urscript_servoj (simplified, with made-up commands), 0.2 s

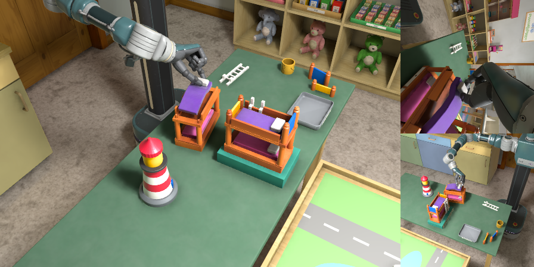R joints 84 92 -94 93 140 -65 -134, 459 -395 168, 59 16 -79, -27 96 0, 7, tips 14 31 124, 16 62 126, 7 44 66, -10 42 59, -21 40 53. Torso joints 627. Base. Camera 999 -1113 832, -43 56 -70, 81 58 -3
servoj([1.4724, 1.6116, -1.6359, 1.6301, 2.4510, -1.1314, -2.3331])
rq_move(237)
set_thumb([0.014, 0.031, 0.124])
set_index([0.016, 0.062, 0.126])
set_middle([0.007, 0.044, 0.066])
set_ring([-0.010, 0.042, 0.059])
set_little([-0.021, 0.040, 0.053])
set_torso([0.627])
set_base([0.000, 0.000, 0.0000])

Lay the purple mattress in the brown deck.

servoj([1.4568, 1.5959, -1.6478, 1.6085, 2.4656, -1.1381, -2.3759])
rq_move(254)
set_thumb([0.015, 0.036, 0.123])
set_index([0.016, 0.058, 0.124])
set_middle([0.007, 0.044, 0.067])
set_ring([-0.010, 0.042, 0.058])
set_little([-0.021, 0.041, 0.053])
